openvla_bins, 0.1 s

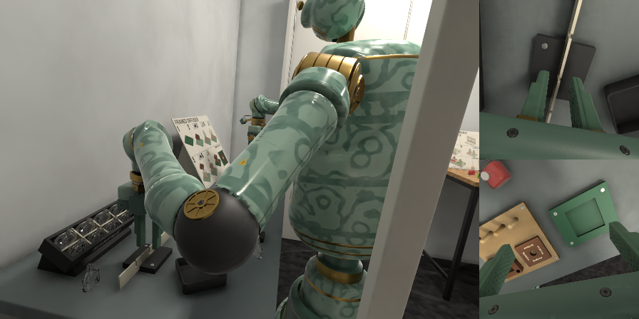R 72 -36 1206, -7 97 21, 43 -16 89, 110. L -191 172 555, -7 98 20, 98 10 -18, 25. Base. Camera 343, 8 -97 -21

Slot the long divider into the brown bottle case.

128 128 128 128 128 128 255 127 131 129 128 128 128 57 128 128 128
